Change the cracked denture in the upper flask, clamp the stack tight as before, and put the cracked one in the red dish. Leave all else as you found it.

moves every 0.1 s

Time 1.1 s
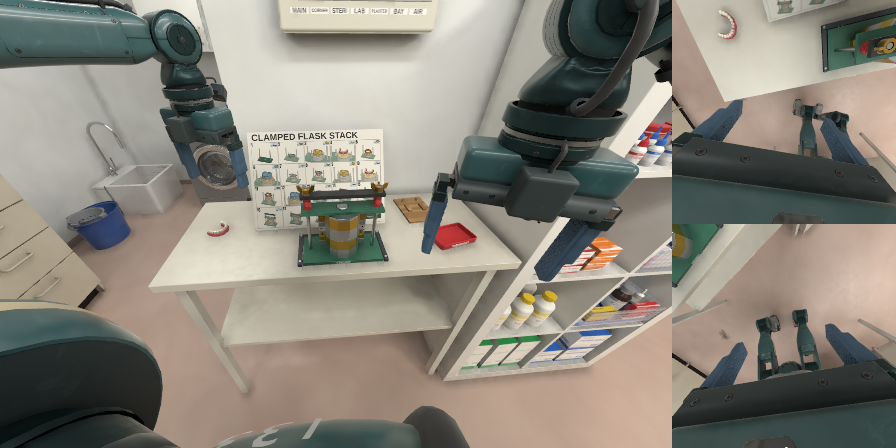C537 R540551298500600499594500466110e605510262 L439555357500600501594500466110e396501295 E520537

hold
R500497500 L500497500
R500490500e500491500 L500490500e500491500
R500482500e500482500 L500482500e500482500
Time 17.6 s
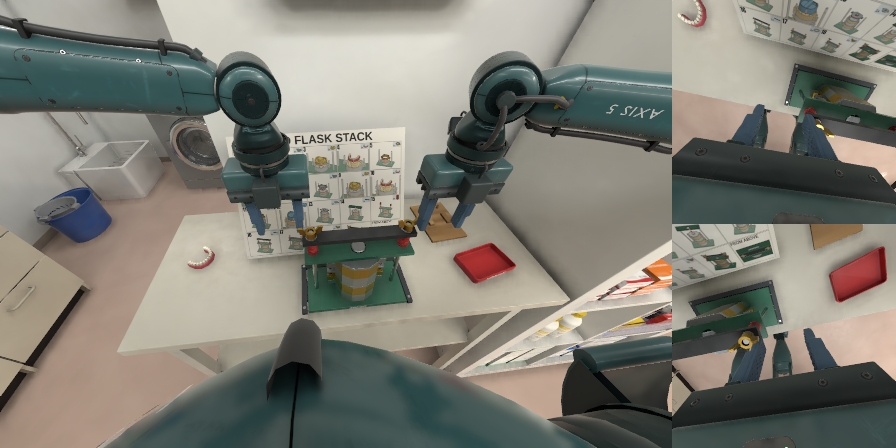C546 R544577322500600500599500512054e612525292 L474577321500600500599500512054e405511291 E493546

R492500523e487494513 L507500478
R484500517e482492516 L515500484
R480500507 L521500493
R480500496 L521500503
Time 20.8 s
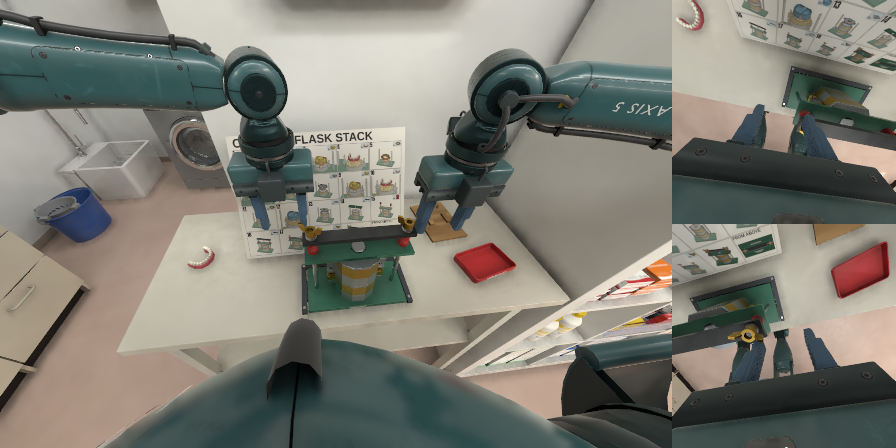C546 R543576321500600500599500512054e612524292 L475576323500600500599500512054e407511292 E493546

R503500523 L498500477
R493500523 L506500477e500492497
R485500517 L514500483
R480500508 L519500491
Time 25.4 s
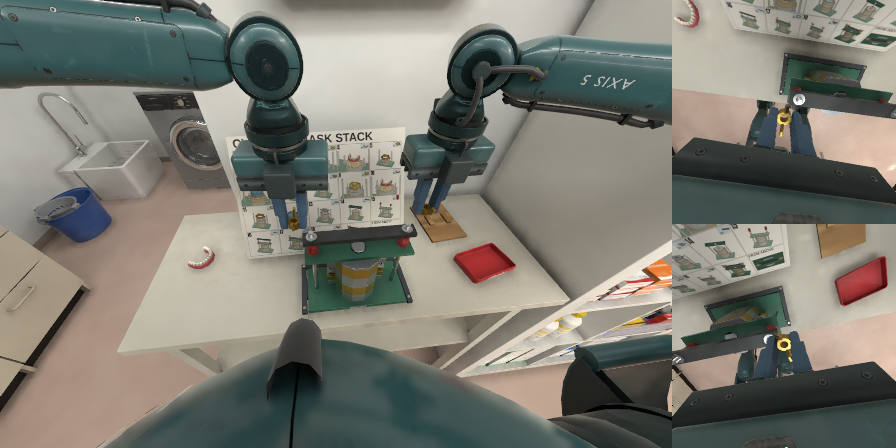C546 R537572327500600500599500512018e607523297 L482569317500600501600500503018e409509291 E493546

R529546514500500500497 L472547484499518500500e472521495
R526550512500500500497 L477553486500519500500e478526498
R522553510500500499497 L482556489500519500500e484528501
R518555508500500499497 L486557492500519500500
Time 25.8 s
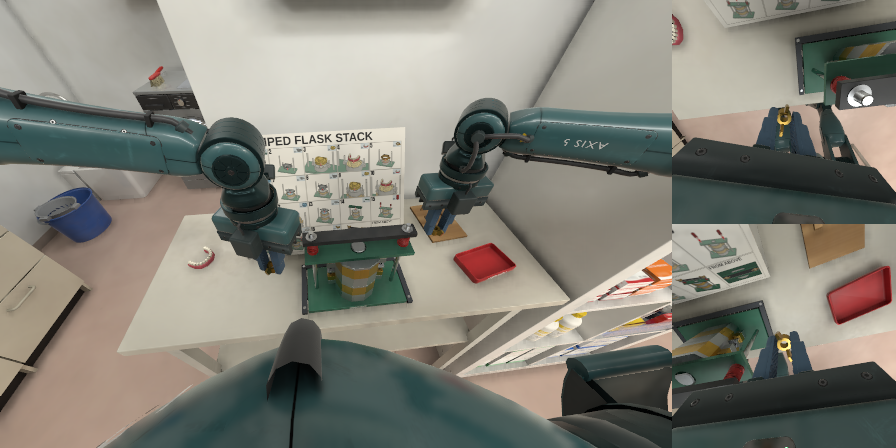C546 R550594333500600500599500511018e613532293 L469593310500600500596500472018e399519290 E493546

R513557506500499500497e501516501 L490558494499519500500
R510556505501499500497 L493558495499519500500
R507550503501500500497 L496553497500518499500e502527507
R504541501500500500497 L498544499501516499500
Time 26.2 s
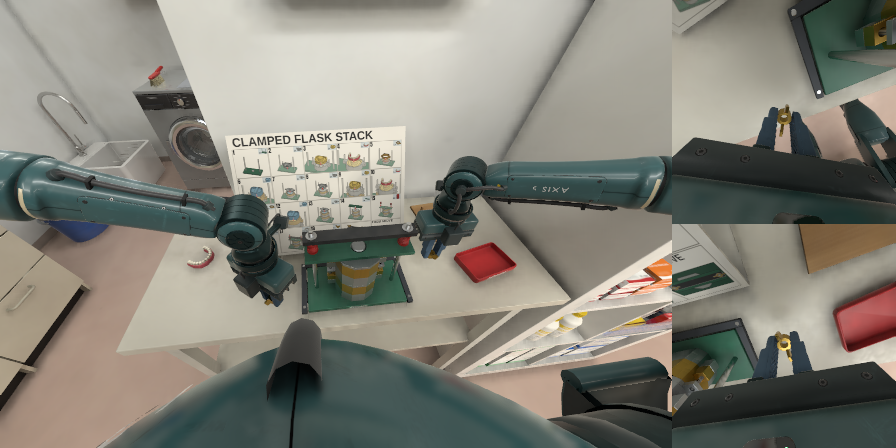C546 R555618335500600500599500512018e612539295 L466618307500600499584500446018e398532293 E493546

R502530500 L499531499501511500500
R501519500 L499520500500505500500
R500508500 L500509500
R500503500501500500518 L500502500500500500518
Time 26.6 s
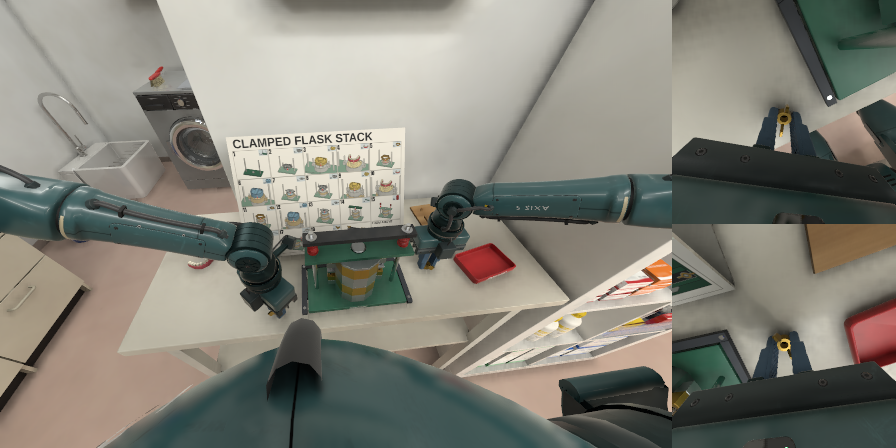C546 R555627336500600500599500512018e611543296 L465628307500600500578500438018e400538295 E493546

hold
hold
hold
hold
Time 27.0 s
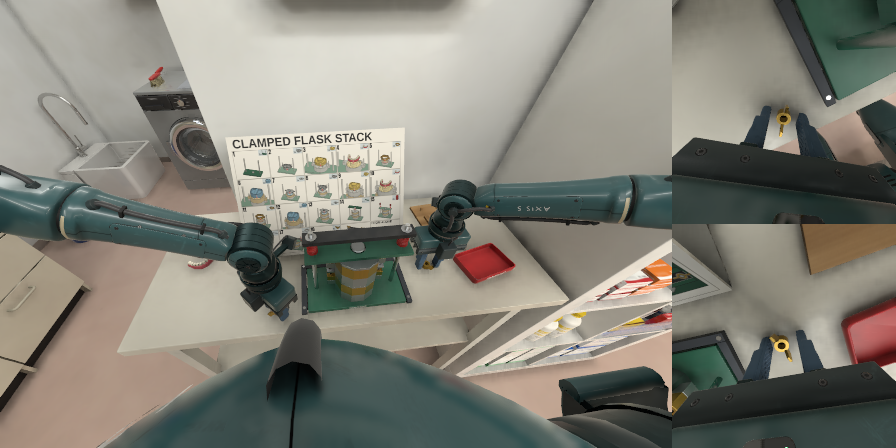C546 R556627336501600500599499512035e611543296 L465628307500600500578500438036e400538295 E493546

hold
hold
R497491499 L500490500
R497477499500502501500 L499477500500501500500
R498459500500509501500 L496460501500506500500
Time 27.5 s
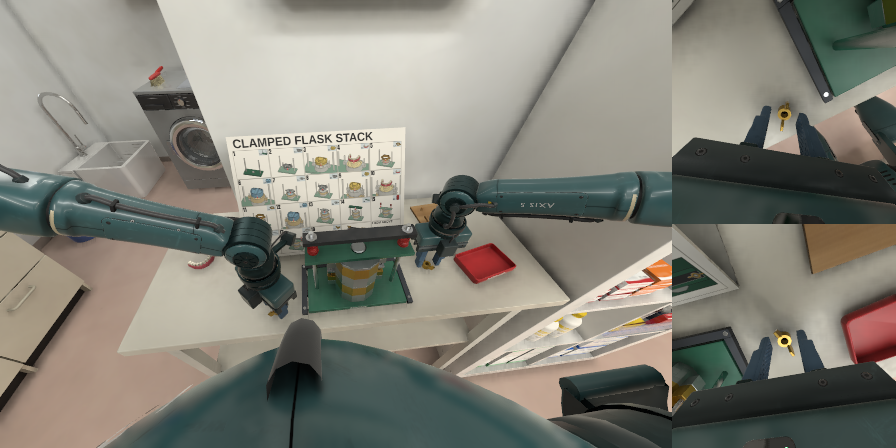C546 R555625336500600500599500512036e612541295 L465625307500600500578500438036e399536294 E493546

R497446500500516500539 L493448501500512500540e487467486
R492440498500525500500 L486443503500519500540
R486439496500532500500 L480442505500524500540
R479442494499534500500e491475506 L476443506499527500540
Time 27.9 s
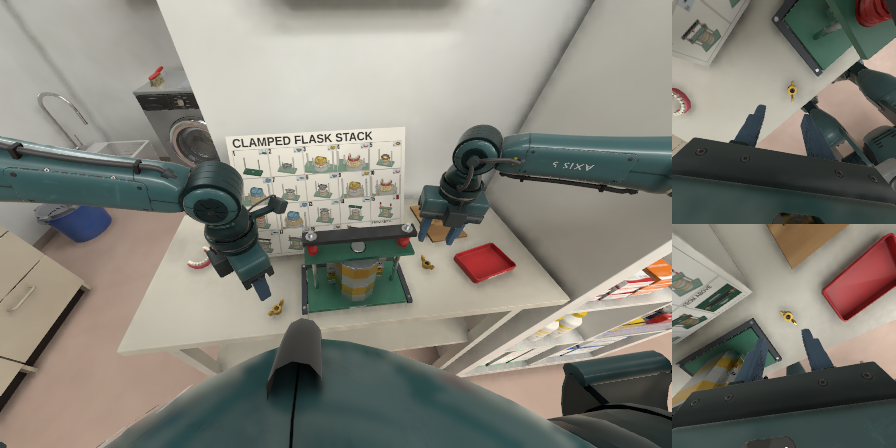C546 R552598335500600501597500477053e614534293 L460599309500600501560500420055e391523285 E493546

R472446491499535500500 L474444507499527501540
R464451489500535500500 L474446508500526501533
R458456487500535501500 L475450507500525500500
R453464485500535501500 L479461506499520500500e490490483
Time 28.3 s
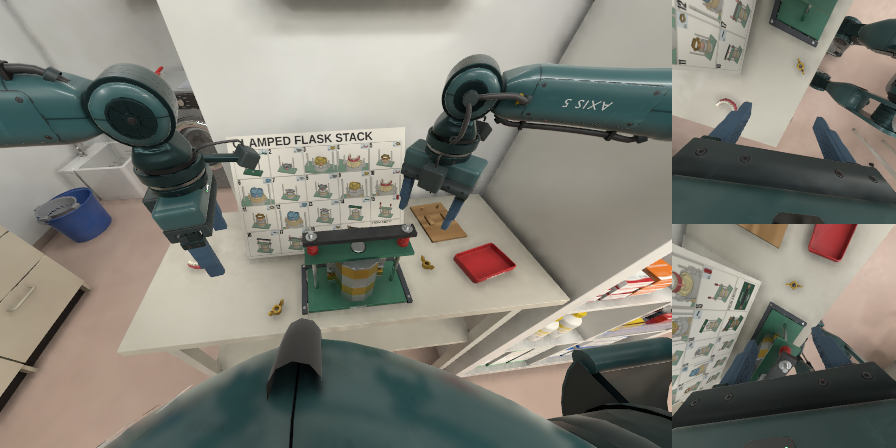C546 R540579331500600500577500436075e605522299 L450578311500600501529501404086e383517274 E493546

R449473484499535500500 L485473504499513501500
R447485483499534501500e458475519 L492486502500507501500
R449499483500532501500
R461518487500527501500
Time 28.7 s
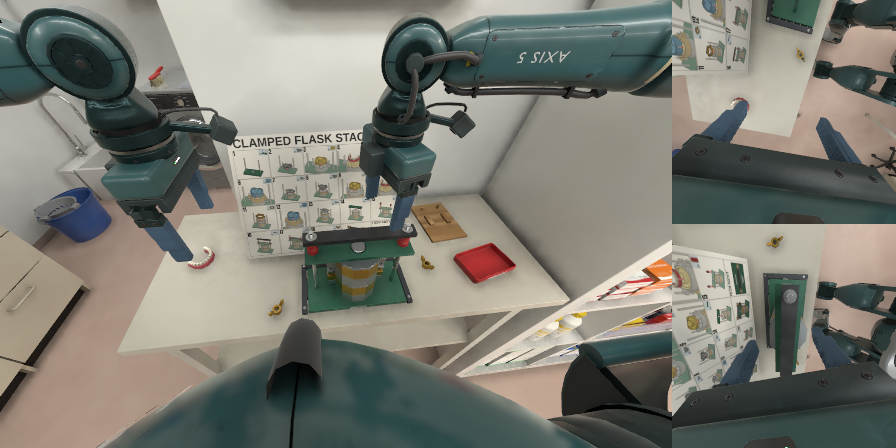C546 R516570322501600500531500405075e588512307 L445568312500600500511500401097e382515271 E493546

R476533492500521501500
R490543496500512501500
R498545498
R501534500e498512505
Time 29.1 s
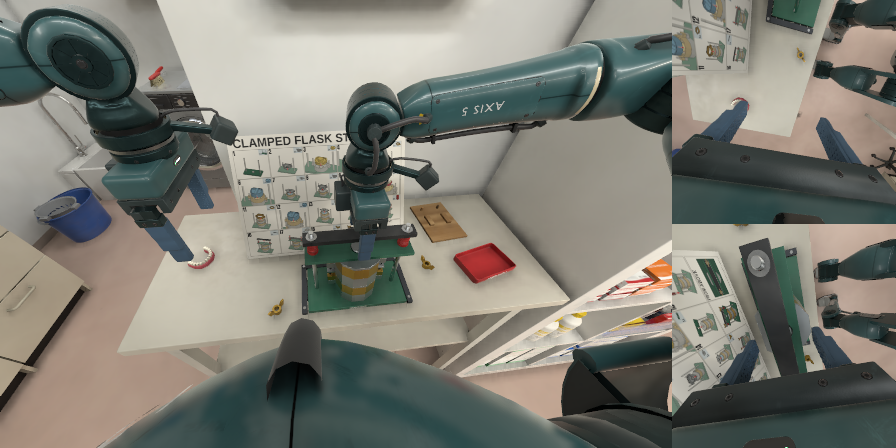C546 R509586320500600500511500401075e582518312 L445568312500600500511500401097e382515271 E493546

R500521500500500500465
R500508500
hold
R500500500
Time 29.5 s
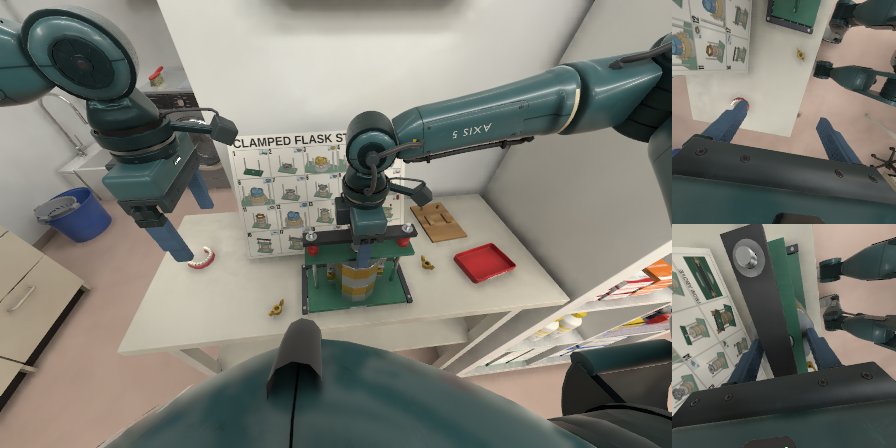C546 R509592320500600500511500401056e581519313 L445568312500600500512500401097e382515271 E493546

R500500500
hold
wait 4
R500493499
R500484499
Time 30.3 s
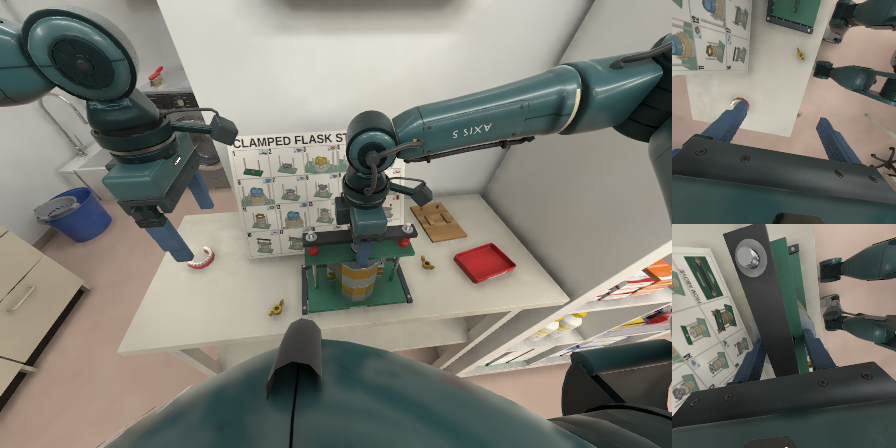C546 R509591320500600500511500401052e581519312 L445568312500600500512500401097e382515271 E493546

R500471499
R499463500
R499459500
R500459500
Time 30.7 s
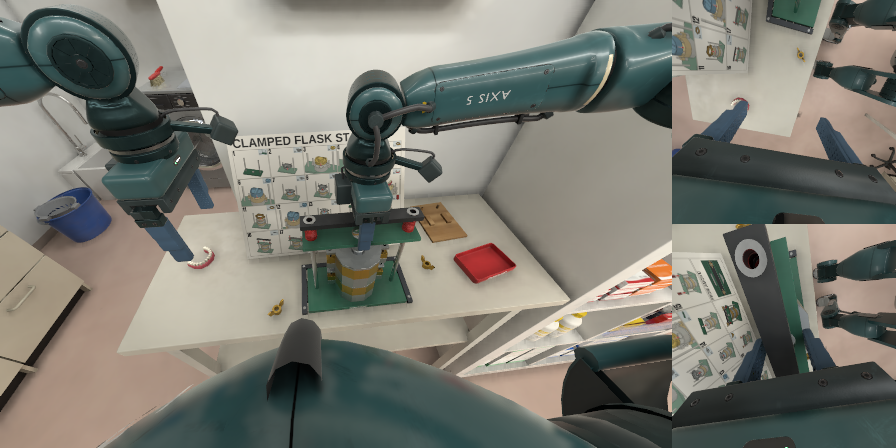C546 R509579320500600499512499401052e582514310 L445568312500600500512500401097e382515271 E493546

R501457501
R505457502 L502501500
R518462507e515488487 L511503501
R533471511e526494483 L523506503
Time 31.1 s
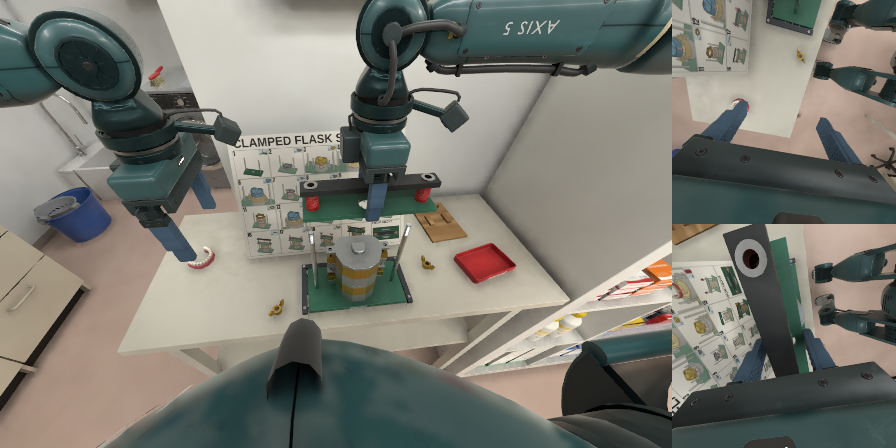C546 R511564321500600500512500401052e586508306 L446568313500600500512500401097e383514273 E493546

R546482515e535504481 L541509505
R551492517e537511481 L554513507
R552498517e535514481 L559515508
R552501517e532515480 L561515508
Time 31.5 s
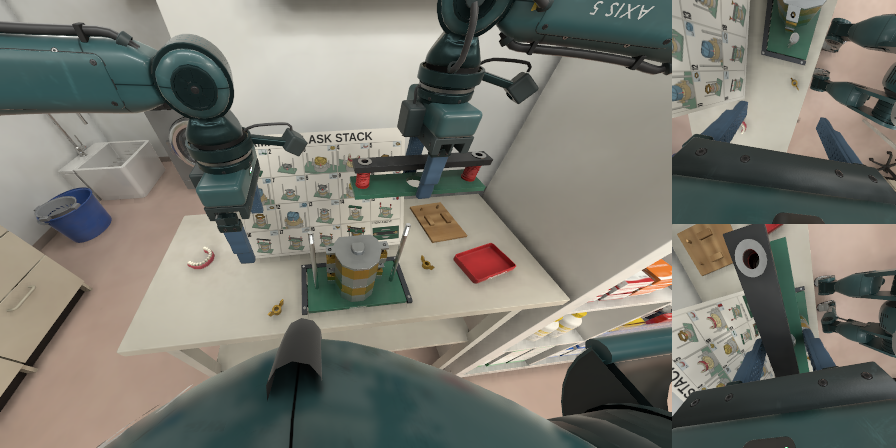C546 R533559328499600500512500401052e601513298 L468574316499600500511500401097e399512287 E493546

R552503517e529516480 L561515508
R552504516e526516480 L561515508
R552505517e523515480 L561515509
R552506517e519514482 L558514508
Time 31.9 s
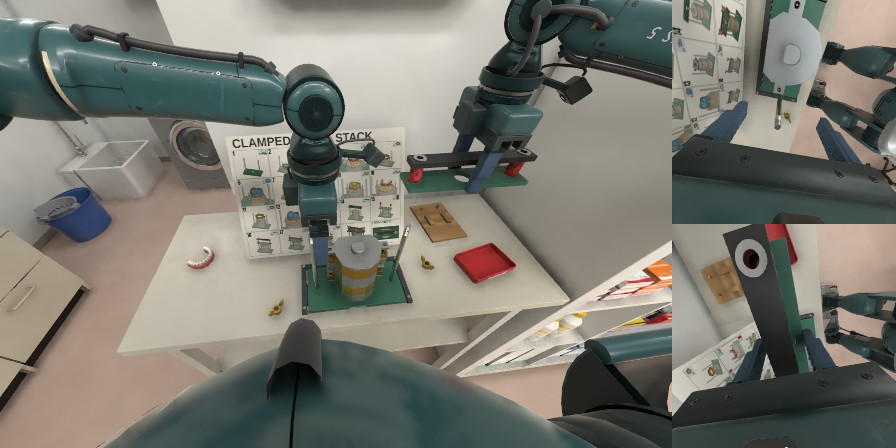C546 R553561335499600500512500401052e613520289 L491579319499600500511500401097e423514299 E493546

R552506517500501499500e517513483 L546511506
R551507516e514512485 L531507505
R550508516e511511487 L515504503
R548508515501500499500e509510489 L505501501
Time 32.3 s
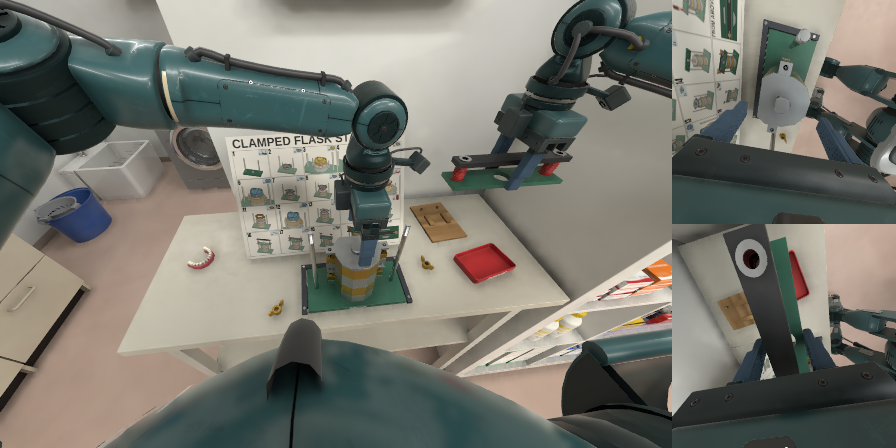C546 R578566343499600499512499401052e619525282 L509584321500600500511500401097e437516302 E493546

R539505512e506506492 L500499500
R527503509
R512499505
R503497502500500499500
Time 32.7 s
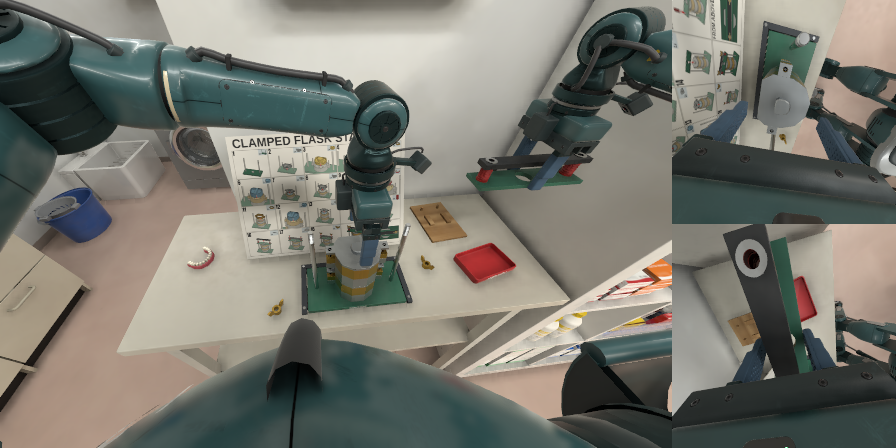C546 R590569347499600500511500401052e621528280 L509584321500600500511500401097e437516302 E493546

hold
hold
hold
hold
R498496499
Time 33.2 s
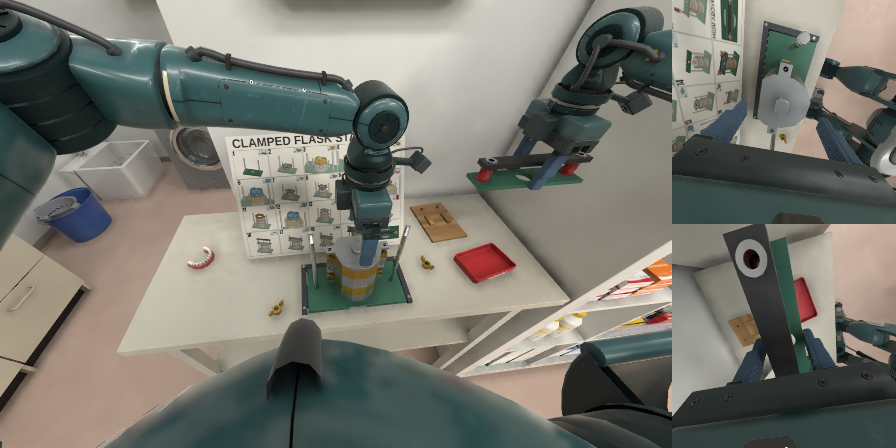C546 R590569347500600500512500401052e621528280 L509584322500600500511500401097e437516302 E493546

R498495499
L499499499
hold
hold
hold
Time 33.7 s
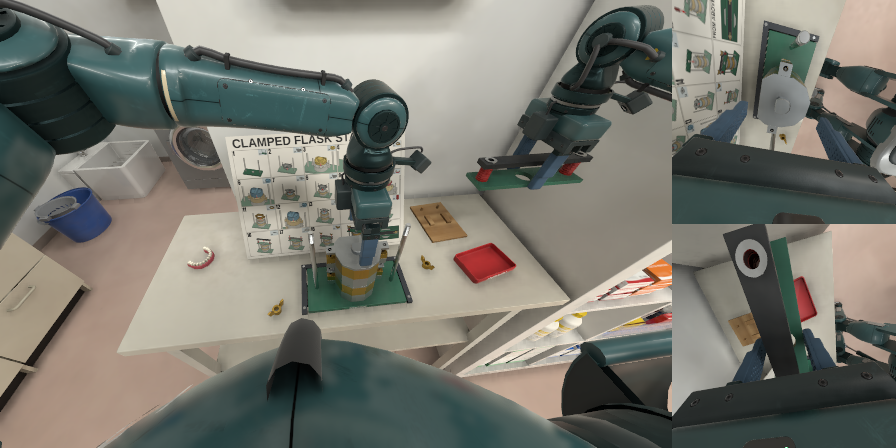C546 R590569347500600500512500401052e621528280 L509584321500600500511500401097e437516302 E493546

L499509499
L499519499
L500528499
L500530499e504513504
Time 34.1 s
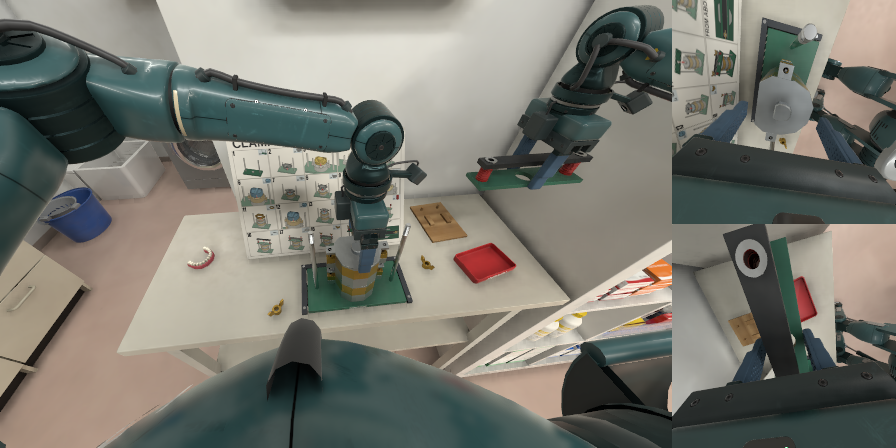C546 R590569347500600500512500401052e621528280 L509591321500600500512500401097e438520303 E493546

L500525498e504510503
L499516498e502507502
L499507499
hold
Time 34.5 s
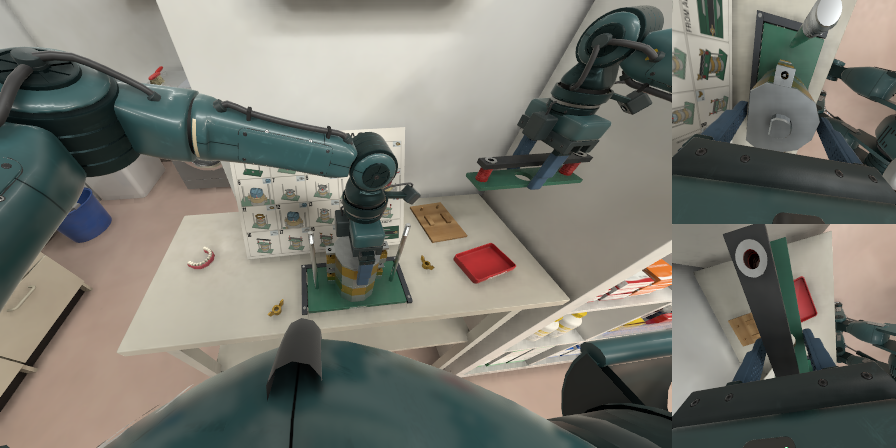C546 R590569347500600500512500401052e621528280 L509599321500600500511500401097e438523304 E493546

hold
L500500500500500500473
hold
hold
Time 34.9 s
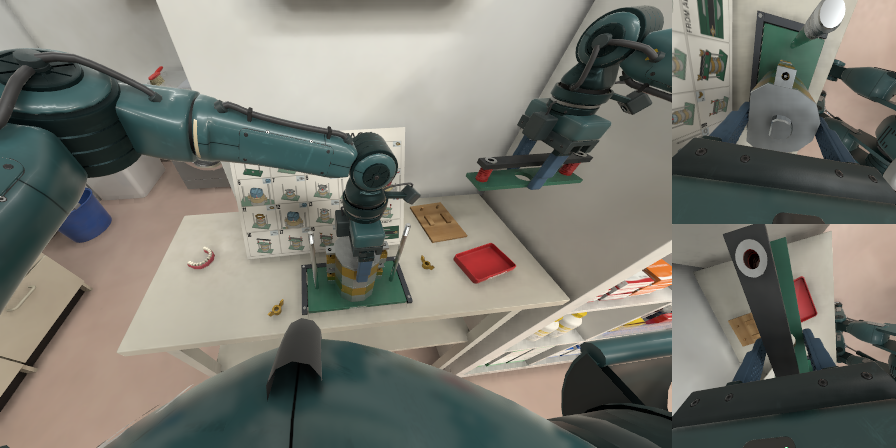C546 R590569347500600500512500401052e621528280 L509599321500600500511500401081e439523304 E493546

hold
hold
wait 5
L499492499
L499483499
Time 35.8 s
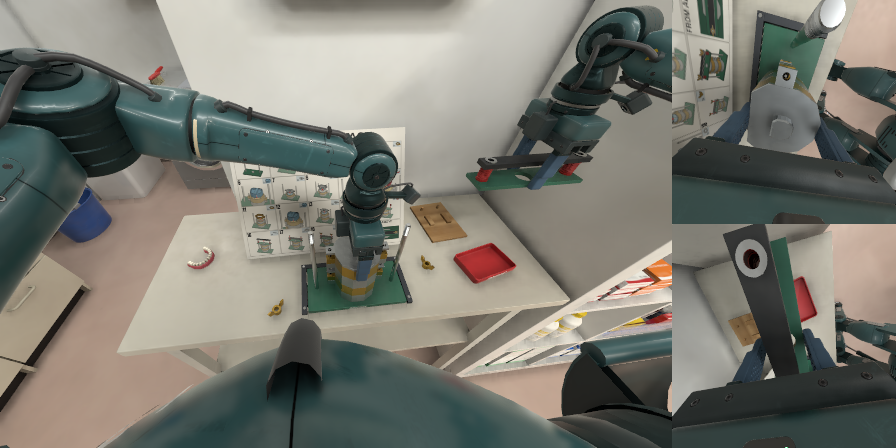C546 R590569347500600500512500401052e621528280 L509599321500600500511500401081e438523304 E493546

L500472500
L500463499501499500500
L498453499501493500500e497475492
L495446499500487500500e495470489
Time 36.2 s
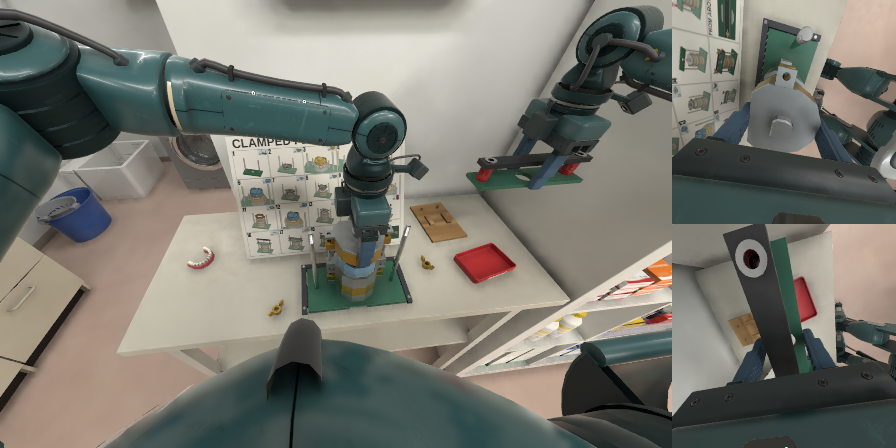C546 R590569347500600500512500401052e621528280 L509587321500600500513500401081e437516302 E493546

L488442499500483500500e489470487
L479444498500480500500e481471485
L464453496501478500500e468475483
L452468494501479500500e457482481
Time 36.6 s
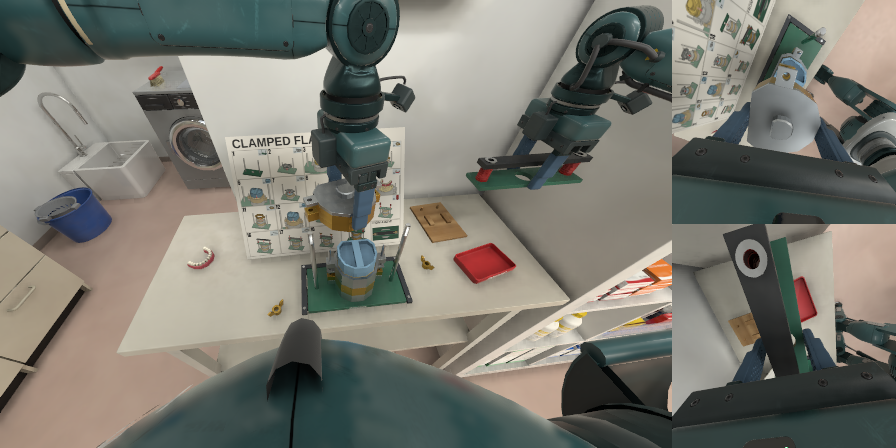C546 R590569347500600500512500401052e621528280 L499561320500600500543500410081e428504295 E493546

L443487494500479500500e450491480
L441505494500478500500e448500480
L442519494500478500500e450508481
L446528494500479500500e455512481
